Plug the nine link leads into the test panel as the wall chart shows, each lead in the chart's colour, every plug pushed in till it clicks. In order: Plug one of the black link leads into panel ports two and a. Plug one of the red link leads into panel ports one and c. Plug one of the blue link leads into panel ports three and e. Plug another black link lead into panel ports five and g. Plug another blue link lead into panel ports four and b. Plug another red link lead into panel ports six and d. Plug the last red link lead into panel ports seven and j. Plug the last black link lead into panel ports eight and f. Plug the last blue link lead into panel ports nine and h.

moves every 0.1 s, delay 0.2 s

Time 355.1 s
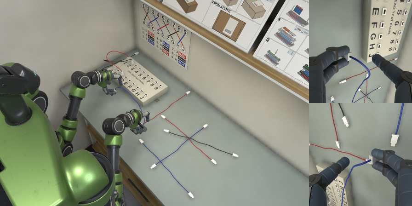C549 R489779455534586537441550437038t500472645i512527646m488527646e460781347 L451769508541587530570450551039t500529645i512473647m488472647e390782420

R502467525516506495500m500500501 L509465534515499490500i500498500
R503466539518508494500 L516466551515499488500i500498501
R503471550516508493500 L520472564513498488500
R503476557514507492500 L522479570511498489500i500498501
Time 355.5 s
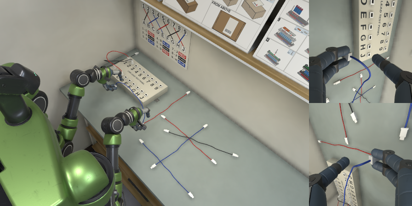C549 R490772458538581545440559446038t500472645i512527646m488527646e459781349 L453761513546581537566441546039t500529645i512473646m488473646e391782422

R503480561512505492500i500500501 L523485573508497490500i500497501m500501500
R503483565510504492500 L523490574506497491500
R503485569508503491500 L524494574504496492500
R502486573505502491500 L523499572503496493500
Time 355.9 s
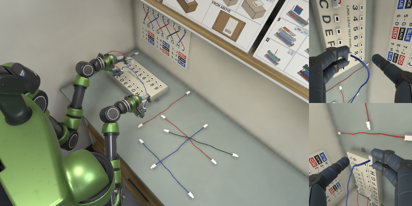C549 R491764476548569553441571461038t500472645i512527647m488527647e458776363 L460754535554569548557428539039t500529645i512473646m488473646e395779436

R502486576503501491500i500500499 L522503567501495494500
R502486576500500492500 L520507560500495495500
R502486573497500492500 L517511549499495496500
R502486564495499494500m500500499 L513512536499496497500
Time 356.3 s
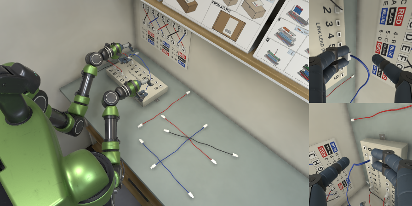C549 R492759500557560556447579468038t500472645i512527647m488527647e456767381 L467753559558563552550422539040t500529645i512472647m488472647e401773452

R502488551495499495500 L508512522499497497500
R501491534496499497500 L504509511499498498500
R501494518
Lm500501500
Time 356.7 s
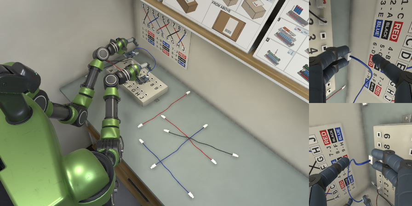C549 R493755523561558554454581465038t500472645i512527646m488527646e455749401 L472757574558561554545421542040t500529645i512472647m488472647e404767460

hold
hold
hold
Rm500500501 L501506500
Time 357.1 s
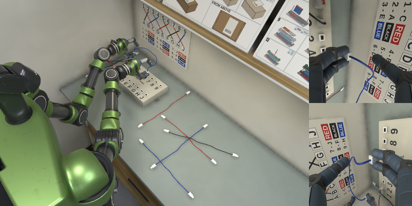C549 R493754528562558553455581463038t500472645i512527646m488527646e455743405 L472758575558561554543421543040t500529645i512472647m488472647e404767460

L501513501
L501519501501499499500
L501521502
L501521502m500502499
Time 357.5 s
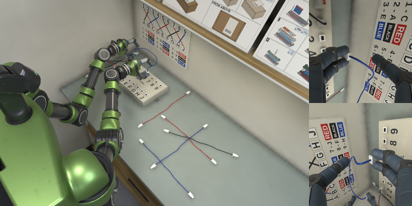C549 R493754528562558553455581463038t500472645i512527646m488527647e455743405 L473760575558561554543421543040t500529645i512472647m488472647e404767460

L501521502501500499500
L500521502
L500521501501500498500i500498500
L500520502
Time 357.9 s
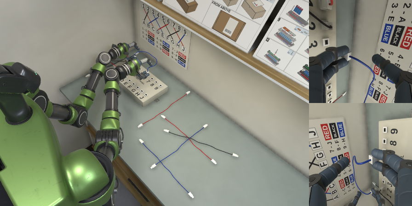C549 R493754528562558553455581463038t500472645i512527646m488527647e455743405 L473767576558560555542420542040t500529645i512472647m488472647e404768459

L501520501
Rm500500499 L501517501
L500512500
L500507499m500502500
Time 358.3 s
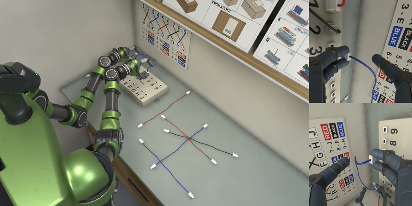C549 R493754528562558553455581463038t500472645i512527646m488527647e455743405 L473774577559558556541419542040t500529645i512472646m488472646e404769458

Ri500501501 L500504498
hold
L500500498
hold
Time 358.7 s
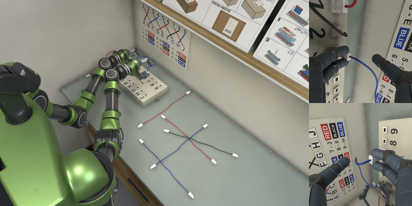C549 R493754528562558553455581463038t500472645i512527646m488527646e455743405 L473778578559558556541419542040t500529645i512472646m488472647e403769458

Rm500500501
Ri500499500
hold
hold
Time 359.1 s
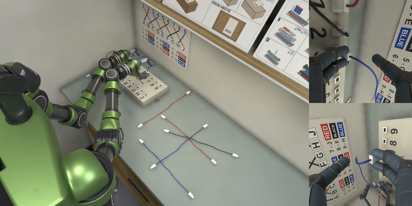C549 R493754528562558553455581463038t500472645i512528647m488527646e455743405 L473778578559558556541419542040t500529645i512472646m488472647e404769458

Ri500499499
L500497499
hold
Rm500500499
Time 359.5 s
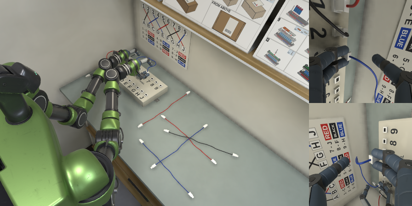C549 R493754528562558553455581463038t500472645i512527647m488527647e455743405 L473778578559558556541419542040t500529645i512472646m488472647e403769458

hold
hold
hold
Li500499501
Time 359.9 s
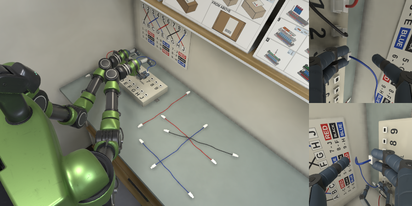C549 R493754528562558553455581463037t500472645i512527646m488527646e455743405 L473778578559558556541419542040t500529645i512472646m488472647e404769458

L500499498
Ri500501500m500500501 L500499497
L500500497
L500500497
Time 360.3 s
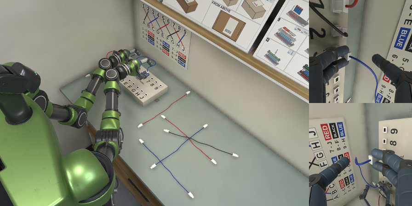C549 R493754528562558553455581463037t500472645i512527646m488527646e455743405 L473778578559558556541419542040t500529645i512472647m488472647e404769458

L500501498
L500503498i500498500
L500504498
Rm500501500 L500504498m500502499
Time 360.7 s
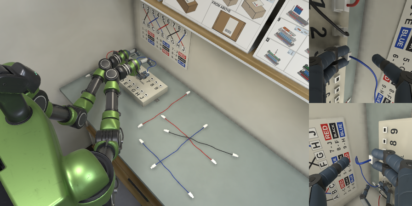C549 R493754528562558553455581463038t500472645i512527646m488527647e455743405 L473779577559558556541419542040t500529645i512472647m488472647e403769458

Ri500499500 L499503498i500498500
hold
L500501499
Li500496500
